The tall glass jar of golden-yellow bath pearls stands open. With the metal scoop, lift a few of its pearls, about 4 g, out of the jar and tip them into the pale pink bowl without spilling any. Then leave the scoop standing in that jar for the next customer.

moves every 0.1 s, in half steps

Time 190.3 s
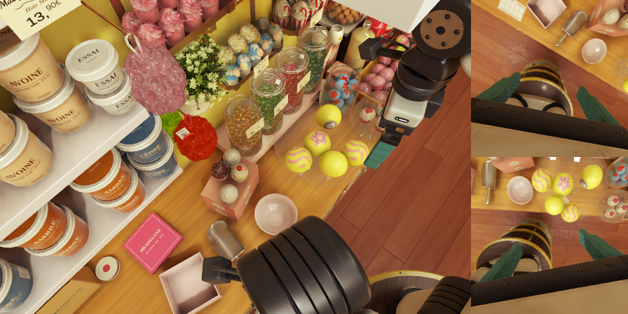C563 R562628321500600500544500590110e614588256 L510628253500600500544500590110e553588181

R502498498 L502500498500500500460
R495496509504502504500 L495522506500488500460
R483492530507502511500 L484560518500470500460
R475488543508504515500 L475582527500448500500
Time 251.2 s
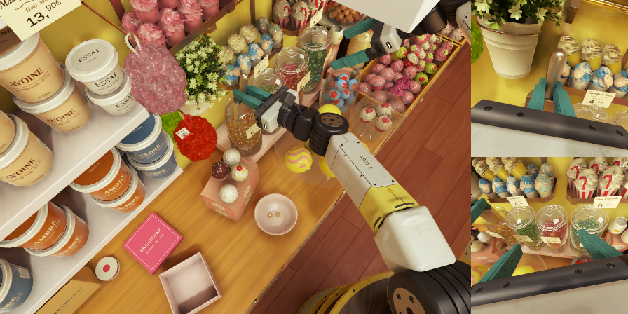C563 R560646401432567531541500591110e606599292 L492651377427517566568501574017e565620249

hold
hold
hold
L500500496500500500524
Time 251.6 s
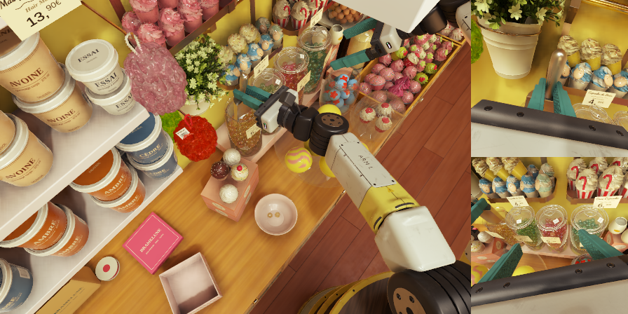C563 R560646401432567531541500591110e606599292 L492651377427517566568501574017e565620249

hold
hold
hold
hold
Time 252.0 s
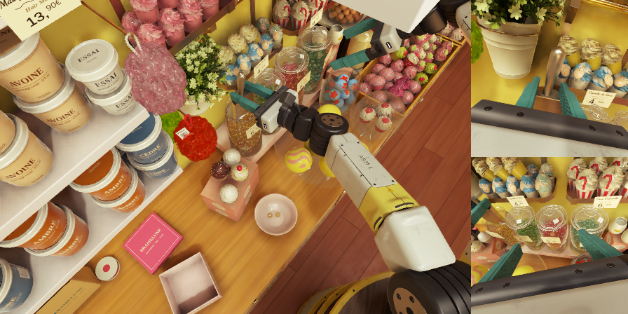C563 R560646401432567531541500591110e606599292 L492652377427517566568501574041e565620249

hold
hold
L511498487
L527494473
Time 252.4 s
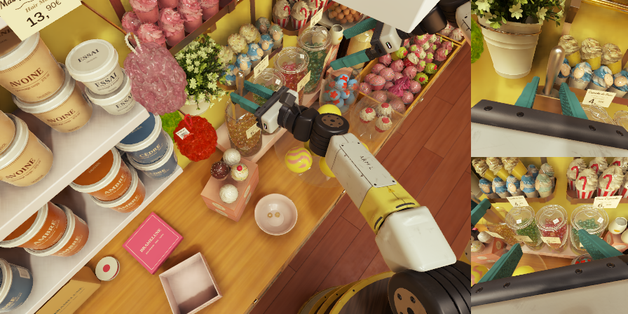C563 R559646401432567531541500591110e606599292 L492652377427517566568501574041e566620248

L538488464
L541482460
L543476457
L546472453
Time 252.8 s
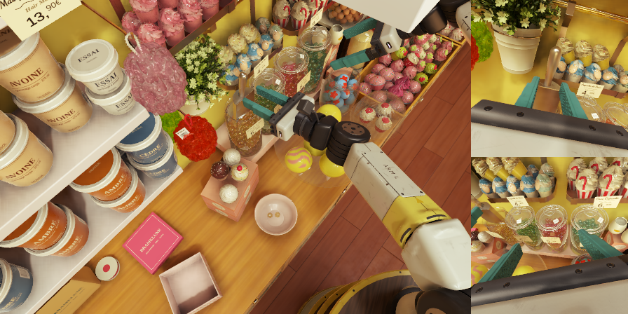C563 R560646401432567531541500591110e606599292 L501648369427517567568501574041e571612241

L550468451
L552466449
L538474462
L516488482
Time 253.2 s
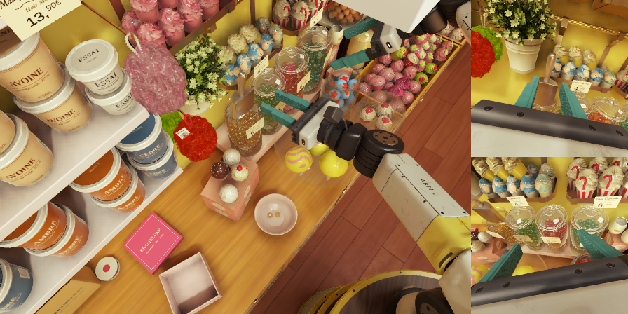C563 R560646401432567531541500591110e606599292 L512642359427517567568501574041e575604231

hold
hold
hold
hold
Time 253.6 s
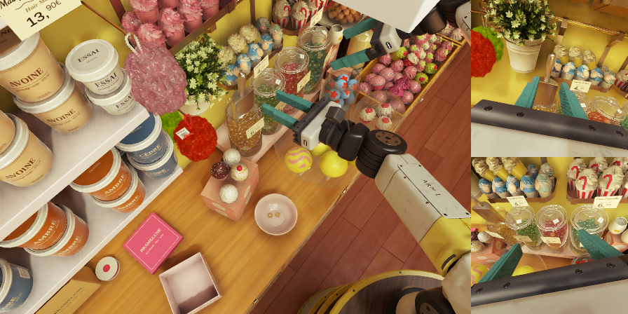C563 R559646401432567531541500591110e606599292 L512642359427517566568501574041e576604230

hold
hold
hold
hold
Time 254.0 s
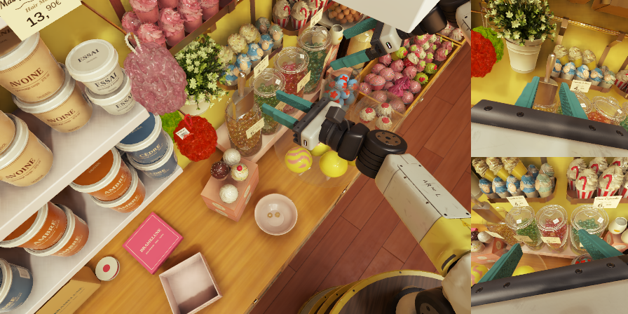C563 R560646401432567531541500591110e606599292 L512642359427517566568501574041e576604230

hold
hold
hold
hold
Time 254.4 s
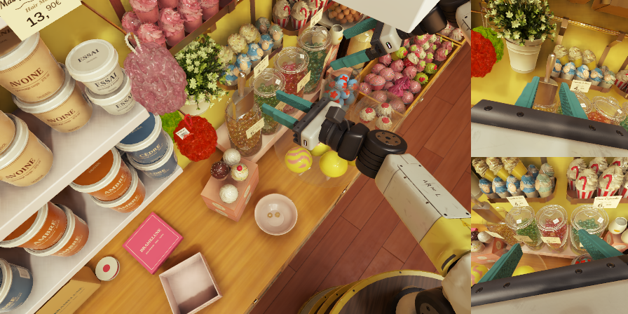C563 R560646401432567531541500591110e606599292 L512642359427517566568501574041e576604230

hold
hold
hold
hold
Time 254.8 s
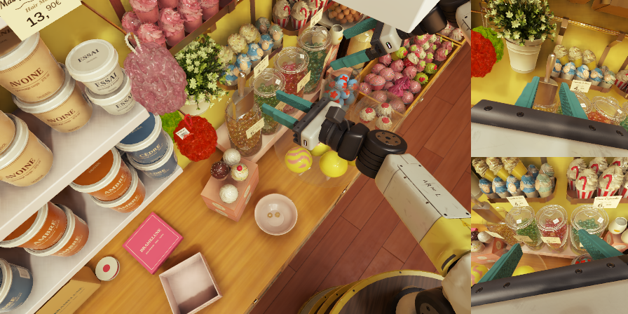C563 R560646401432567531541500591110e606599292 L512642359427517566568501574041e576604230

done
